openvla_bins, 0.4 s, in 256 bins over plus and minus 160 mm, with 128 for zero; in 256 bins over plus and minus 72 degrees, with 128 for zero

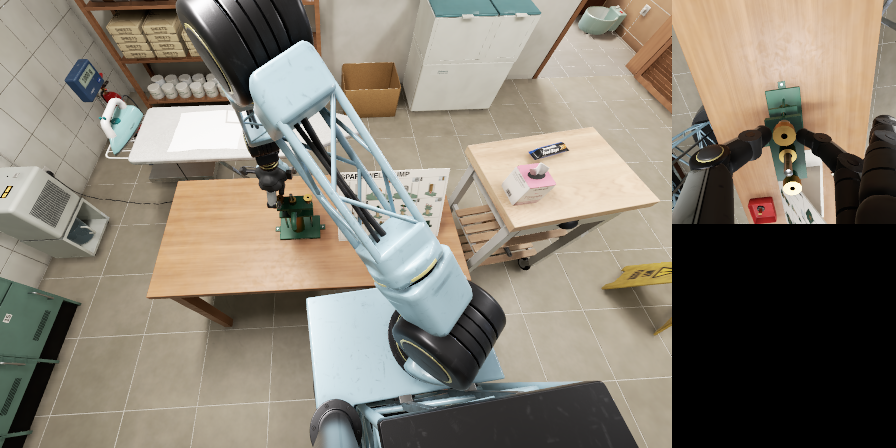R -204 -96 1022, 0 49 87, 13 -87 48, 32, tips 0 -29 176, 30 117 164, 0 27 178, -30 119 162. Base. Camera 1881, 0 -49 -87

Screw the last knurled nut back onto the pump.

128 128 128 128 91 63 50 128 131 128 128 134 123 128 126 128 128 133 124 128 128 128
